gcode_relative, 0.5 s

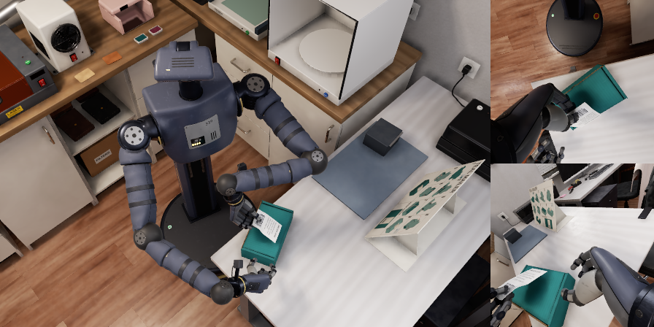R 557 8 930, -67 50 -55, 68 72 -17, 27, tips 15 17 125, 15 76 125, 6 43 74, -10 40 66, -21 39 60. L 409 62 961, 61 54 -58, 43 38 82, 0, tips 15 -42 124, 20 -53 125, 4 -53 125, -13 -49 122, -28 -51 110. Base. Camera 1079 -300 2418, -51 24 -82, 45 89 -1

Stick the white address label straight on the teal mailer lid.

T1 G91 G1 X0.0 Y0.0 Z0.0 A0.0 B0.0 C0.0 S27.7
T2 G91 G1 X-0.6 Y-0.8 Z-4.6 A0.5 B-0.2 C-0.3 S0.0
